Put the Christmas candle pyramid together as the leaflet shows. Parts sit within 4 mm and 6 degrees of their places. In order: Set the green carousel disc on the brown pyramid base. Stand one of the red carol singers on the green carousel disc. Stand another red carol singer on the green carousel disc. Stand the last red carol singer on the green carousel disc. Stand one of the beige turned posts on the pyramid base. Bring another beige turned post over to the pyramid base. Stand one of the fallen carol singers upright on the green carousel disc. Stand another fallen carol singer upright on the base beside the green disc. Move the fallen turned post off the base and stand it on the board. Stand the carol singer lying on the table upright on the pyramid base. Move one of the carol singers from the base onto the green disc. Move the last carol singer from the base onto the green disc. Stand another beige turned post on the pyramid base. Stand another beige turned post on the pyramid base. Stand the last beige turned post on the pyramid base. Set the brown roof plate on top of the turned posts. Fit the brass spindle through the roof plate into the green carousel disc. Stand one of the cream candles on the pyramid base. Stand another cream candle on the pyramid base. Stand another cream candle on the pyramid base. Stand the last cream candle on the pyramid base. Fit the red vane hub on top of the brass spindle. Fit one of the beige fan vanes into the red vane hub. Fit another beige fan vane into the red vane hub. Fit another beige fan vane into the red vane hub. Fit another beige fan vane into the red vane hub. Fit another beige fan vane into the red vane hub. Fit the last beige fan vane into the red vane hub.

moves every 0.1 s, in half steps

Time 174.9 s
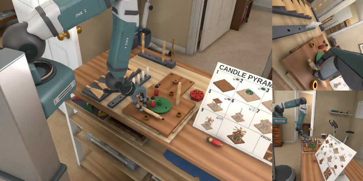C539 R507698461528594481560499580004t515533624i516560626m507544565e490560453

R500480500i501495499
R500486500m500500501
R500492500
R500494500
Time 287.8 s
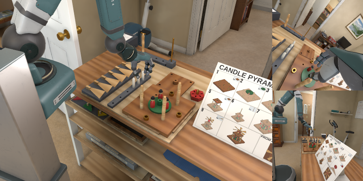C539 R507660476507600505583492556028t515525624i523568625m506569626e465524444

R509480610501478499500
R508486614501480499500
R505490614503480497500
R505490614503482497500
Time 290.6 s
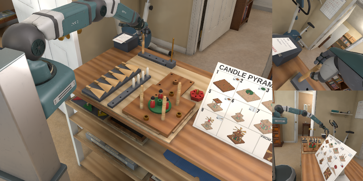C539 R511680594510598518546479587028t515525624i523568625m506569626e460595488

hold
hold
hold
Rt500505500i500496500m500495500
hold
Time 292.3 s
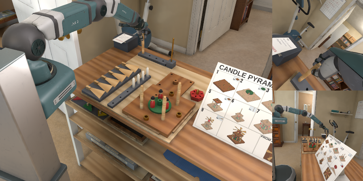C539 R511680594510598518546479587007t516535624i524559626m506555625e460594488

Rt501513496
Ri498492497
hold
hold
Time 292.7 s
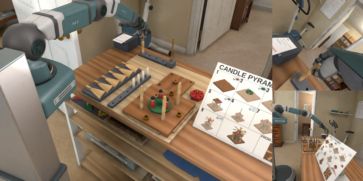C539 R511680594510598518546479587007t516535624i524558625m507555625e460594488

R501488499
R501476499
R500462500
R498456496
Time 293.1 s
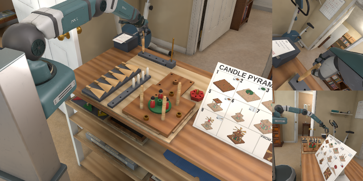C539 R511674594510598518546479587007t516535624i524558625m507555625e460590488

R502446477500502500500
R508442450500504500500
R512450420500508500500
R513464399499510501500
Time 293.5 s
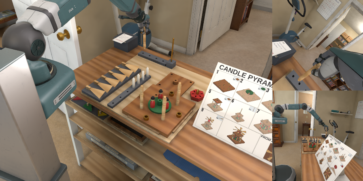C539 R513664582511598519549479585007t516535624i524558625m507555625e461570485

R514476389499512501500
R515482388499512501500
R516488386499512501500
R516492386499514501500
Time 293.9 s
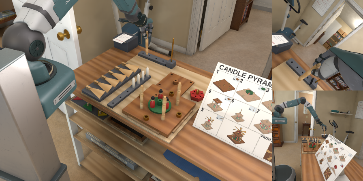C539 R516660559511598518556479580007t516535624i524558625m507555625e462552476

R518494385500514500500
R518496385500514500500
R518500385499516501500
R516502386499516501500
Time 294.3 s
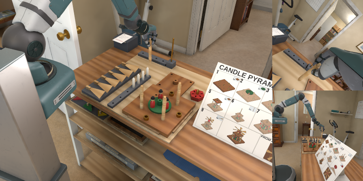C539 R519659536513598517564479574007t516535624i524558625m507555625e465542467

R516506386499516501500
R518508385499518501500
R516510384500518500500
R515514385500520500500
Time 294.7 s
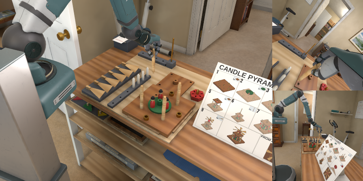C539 R522661513515598516573478565007t516535624i524558625m507555625e468536459

R515520388500520500500t502514495m499495498
R514528392499520501500
R512540412499516501500
R509548437500512500500
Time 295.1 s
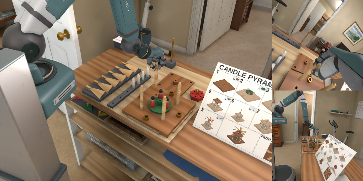C539 R524668493516598514581479555006t516535624i524559625m506554625e473537453

R507542466
R502528486
R501514496
R501506499
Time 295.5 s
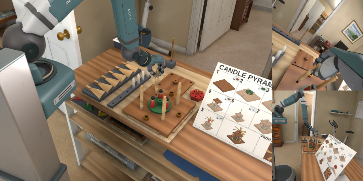C539 R524673490517598514582479554006t516535624i524559625m506554625e478542453

R503502500500500500500
hold
R500500500
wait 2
R499504499
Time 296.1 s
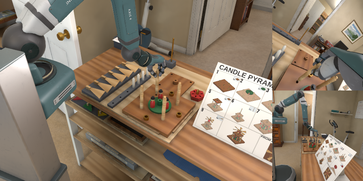C539 R524673490517598514582479554006t516535624i524559625m506554625e478542453

R497506497
R497506497t501513496i498491497m500496499
R499506499
R499504499
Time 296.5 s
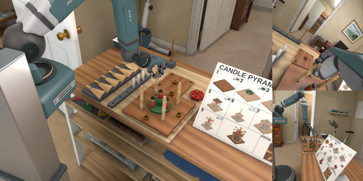C539 R524674490517598514582479554007t516535624i524559625m506555626e478543453

hold
hold
R500500500
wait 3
R501500499
hold
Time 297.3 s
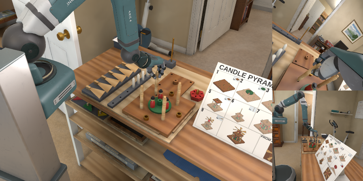C539 R524675490517598514582479554007t516535624i524559625m506555626e479543454

R503502497
R503502497500502500500
hold
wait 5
R499500499
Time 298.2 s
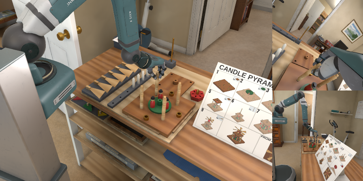C539 R524675489517598514582479553007t516535624i524559625m506555626e479543453

R499502499
hold
R500504500
R500504500
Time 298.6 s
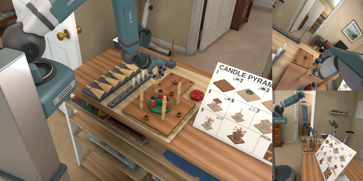C539 R524675489517598514582479553007t516535624i524559625m506554626e479544453

R500504500
hold
hold
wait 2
R499504501
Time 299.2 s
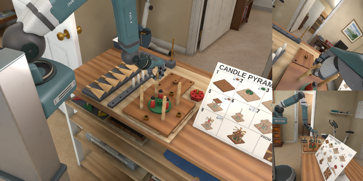C539 R524676489517598514582479553007t516535624i524559625m506554626e479544454

R499508504
R499512504500498500500
R499510504
R500506503
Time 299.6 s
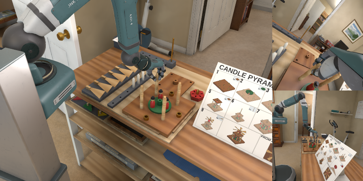C539 R524678490517598514582479554007t516535624i524559625m506554626e480546455

hold
R500502500
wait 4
Rt501506498i499495498m500498499
Rt500499500i500499500m500499500
Rt500498500i500502500m500502500
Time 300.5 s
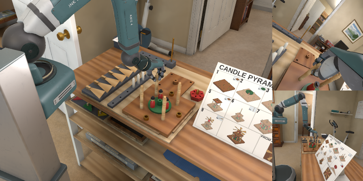C539 R524678490517598514582479554008t516534624i524560626m506555626e480546455

Rt500496500i500504500m500505500
Rt500491500i500510500m500515500
Rt500490500i500510500m500515500
Rt500495500i500505500m500509500
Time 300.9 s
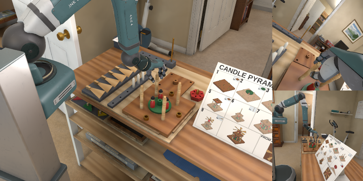C539 R524679490517598514582479554029t516525624i524569626m506569626e480547455

Rm500502500
hold
hold
hold
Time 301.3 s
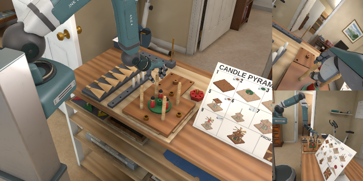C539 R524678490517598514582479554029t516525624i524569625m506569626e480547455

hold
hold
hold
hold
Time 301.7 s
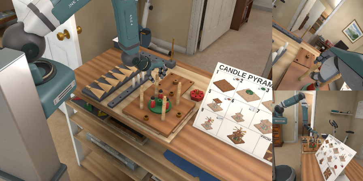C539 R524678490517598514582479554029t516525624i524569625m506569626e480547455

hold
hold
R500496500t499499500i500501500m500501500
R500484500t499494500i500506500m500506500
R500470500
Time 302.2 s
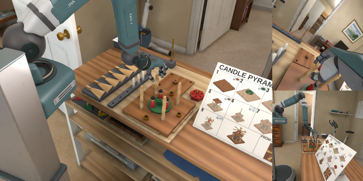C539 R524676490517598514582478554034t515522624i524572626m506572626e480546454

R500450500
R501436501
R513438512499500501500
R526454528497498503500
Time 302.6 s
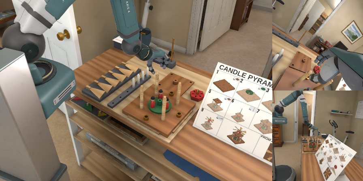C539 R526665491516598513582479554040t515519624i524575625m506575626e474536451

R547484547495496506500
R561514560493496507500
R567540563493496507500
R564554563493496507500
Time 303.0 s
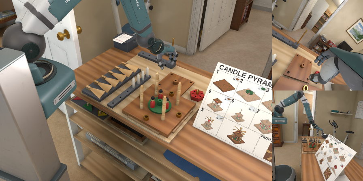C539 R538669503511599509581486557040t515519624i524575625m506575626e476541454

R560564559493496507500
R555570555493496507500
R551578551493498507500
R547580547493498507500
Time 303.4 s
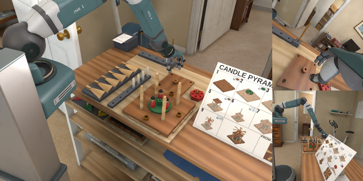C539 R549683514504600504580495559040t515519624i524575625m506575626e483558460

R536576537495498506500
R523566525497498503500
R512546511
R503526503
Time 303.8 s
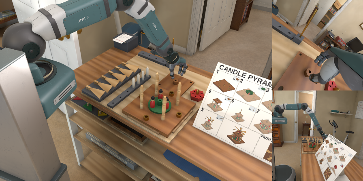C539 R553695519502600501580498560040t515519624i524575625m506575626e487574464

R501512499
hold
hold
R500500500
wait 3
R497514500
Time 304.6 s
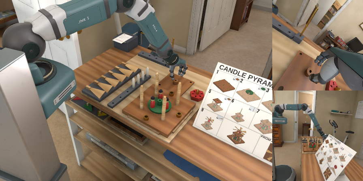C539 R553696518502600502580497560040t515519624i524575625m506575626e487576464

R493528499
R494536500
R497534500
R500524500
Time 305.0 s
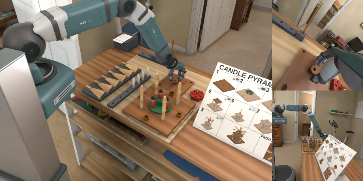C539 R552703518502600502580497560040t515519624i524575625m506575626e487581464

hold
R500502500
hold
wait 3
Rt501505501i500494500m500494500
